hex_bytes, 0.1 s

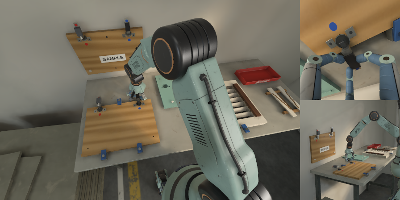R -73 644 467, 0 99 11, -67 -8 73, 29, tips 0 -22 132, 22 12 132, -19 9 132. Base. Camera 679, 0 83 56, 100 0 0

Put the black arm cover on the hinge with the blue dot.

800800800800800800E6E8007F38008338268267E780080D800800800
